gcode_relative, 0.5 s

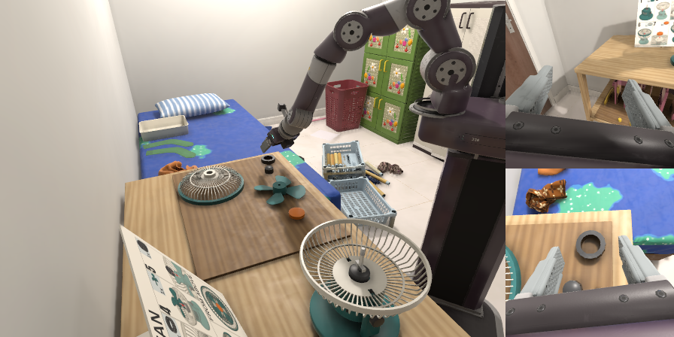R 51 -681 88, -37 -61 -70, -85 52 0, 74. L 317 222 181, 97 -21 -7, -22 -93 -30, 94. Base. Camera 983 -205 564, -75 -46 -48, -50 87 -5

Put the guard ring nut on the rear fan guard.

T1 G91 G1 X-15.0 Y-29.7 Z-38.3 A-0.2 B-0.3 C0.4 S73.5
T2 G91 G1 X0.0 Y-0.2 Z0.0
